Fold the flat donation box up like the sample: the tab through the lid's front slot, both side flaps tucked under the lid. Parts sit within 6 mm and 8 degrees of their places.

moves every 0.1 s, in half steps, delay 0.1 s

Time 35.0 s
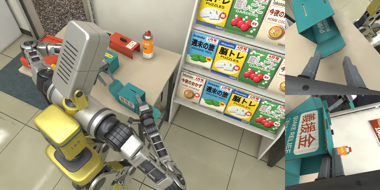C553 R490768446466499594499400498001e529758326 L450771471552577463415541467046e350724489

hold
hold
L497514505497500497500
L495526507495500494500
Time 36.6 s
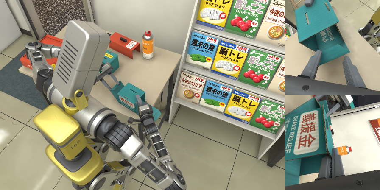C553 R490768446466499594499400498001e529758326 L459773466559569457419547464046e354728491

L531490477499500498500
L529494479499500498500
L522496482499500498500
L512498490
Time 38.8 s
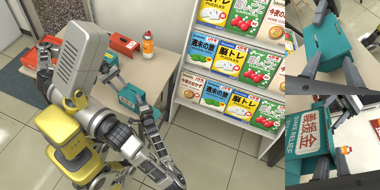C553 R490768446466499594499400499014e529758326 L470769457560567456420548464046e366732496

R505498496500500500503
R533500478496500501500e526452484
R561502463491502502514e540418473
R557504474481506508500e529430479
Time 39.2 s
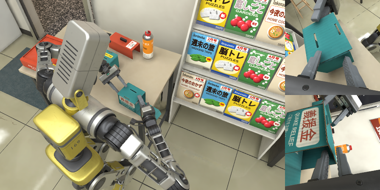C553 R495768443466501594499400500030e532754324 L470769457560567456420548464046e366732496

R538506492472508513513
R525506503467508514500
R524506504466508515513
R525508503464508516500
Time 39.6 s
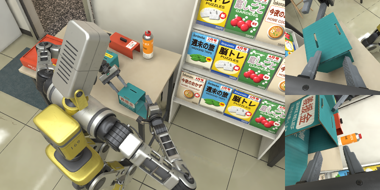C553 R503770441471518594509403521057e536743321 L470769457560567456420548464046e366732496

R524508504466510515512
R523508502466510515500
R520508499466508515510
R517510496466508515500
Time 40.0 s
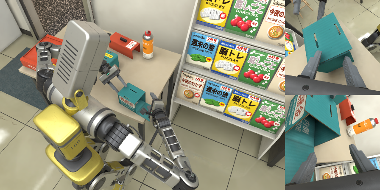C553 R508771441474539588522413545079e538740323 L470769457560567456420548464046e366732496

R515510496466508515508
R512510495466508515500
R511512494466510515507
R508514491466510515500
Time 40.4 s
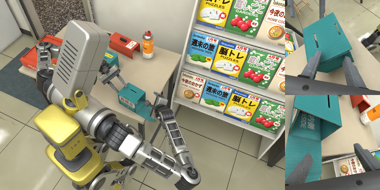C553 R511773440473558577534431564094e540739327 L470769457560566456420548464046e366732496

R504514489466508515504e512500527
R501514486466508515500
R500514484467508514503
R497516484466508515500
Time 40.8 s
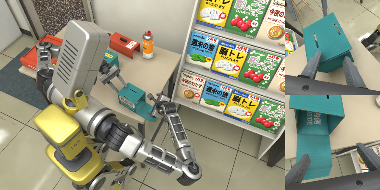C553 R512776437470573562546454576101e543740332 L470769457560567456420548464046e366732496

R496516485465508514504
R495516484466508515500
R493516482466508515503
R495514481466508515500
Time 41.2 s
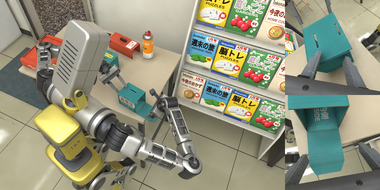C553 R511780434465583544555480581108e544742339 L470769457560566456420548464046e366732496

R495512484469508513500
R497508490481506508500
hold
hold
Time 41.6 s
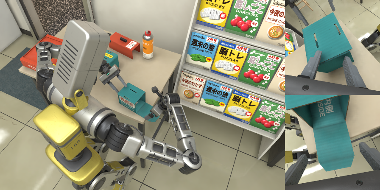C553 R510782431460587530559500580108e545743344 L470769457560566456420548464046e366732496

hold
R503526500500498500494
R504550502
R504546502
R503528500
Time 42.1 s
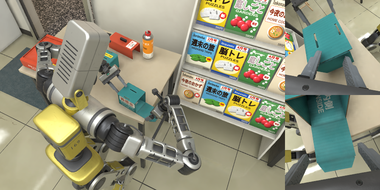C553 R510787431460587529559500581102e544745344 L470769457560566456420548463046e366732496

R500512500
R500504500
hold
R500500500500500500486
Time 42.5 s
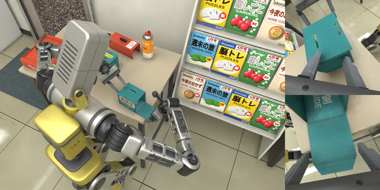C553 R511791431460587529559500581102e543746344 L470769457560566456420548464046e366732496

R500500500
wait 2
R500498500500500500496
R500488500
R498476501
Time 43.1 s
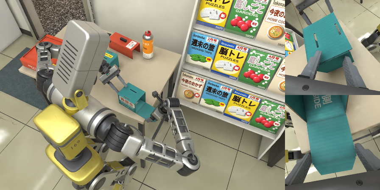C553 R511791431460587529559500581091e543746344 L470769457560566456420548464046e366732496

R495464504503500503500
R491454508
R485446513504500505500
R477446519504500505500
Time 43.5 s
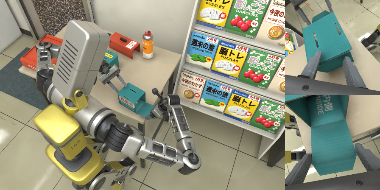C553 R510784432459586530559500581091e544744345 L470769457560567456420548463046e366732496

R469452523504500505500
R463456528504500505500
R460464530504498505500
R460476530504498505510
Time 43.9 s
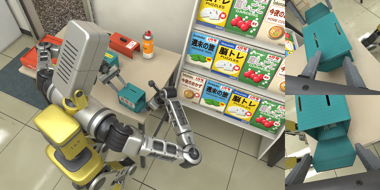C553 R503773436457585531559500581092e545744351 L470769458561567456420548463046e366732496

R474488519503500503506
hold
hold
R506500495501498502500
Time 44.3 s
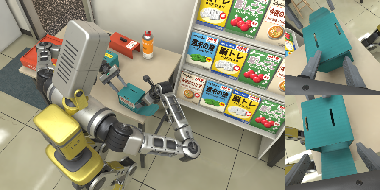C553 R498769440455583532558500581098e545745357 L470769457561566456420548463046e366732496

R537490475503494500500
R569484451507490499468
R582500436512484495500
R579522433514476491478
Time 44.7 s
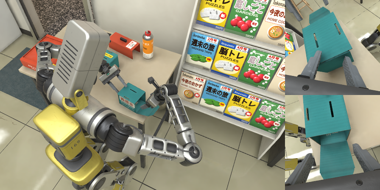C553 R506768435454582533555497583068e546742349 L470769457561566456420548463046e366732496

R565548444515472490500
R548566458515470487500
R525570474517470486500
R508560491517470486500
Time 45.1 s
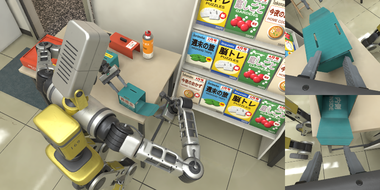C553 R520777423453582533537484591046e544737332 L470769457561566456420548463046e366732496

R487538506515470487500
R471512518517472489500
R467482522516474492500
R467458522515476493500
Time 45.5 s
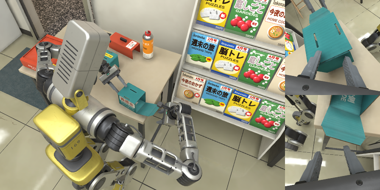C553 R518785423453582534515470594046e542741332 L470769457561566456420548463046e366732496

R463444525513484500500
R462444526511494507500
R462450529509500511500
R462456529507502512500
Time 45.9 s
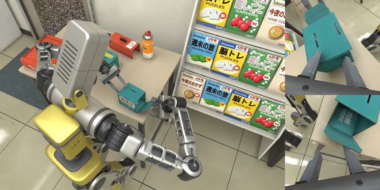C553 R510775428450579536503460592046e544742337 L470769457561566456420548463046e366732496

R460466530
R460476533
R461488532
R465496526
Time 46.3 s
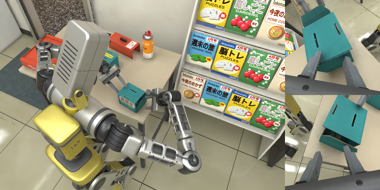C553 R501767435446575539506458590046e544744345 L470769457561566456420548463046e366732496

R472502520
R480504514e501502517
R486506509
R498506501
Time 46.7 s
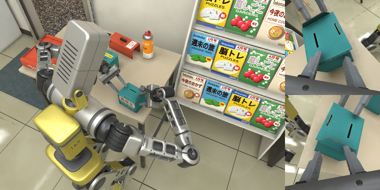C553 R495767439446575539506458590046e544746352 L470769458561567456420548463046e366732496

R532504476499498498500
R570502450496498495500
R584514439495500494500
R578528444496500495500
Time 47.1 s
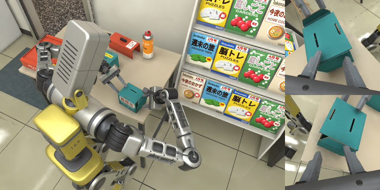C553 R502767434447576538505458591046e545743345 L470769457561566456420548463046e366732496

R549522465
hold
hold
R500500500
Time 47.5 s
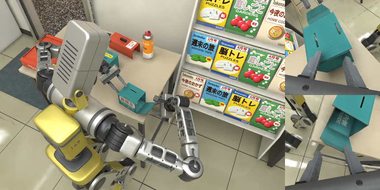C553 R513771427449578537504459591046e544739335 L470769457561567456420548463046e366732496

R502504499
R505516496503500503500
R507526496505500506500
R502522499505500506500
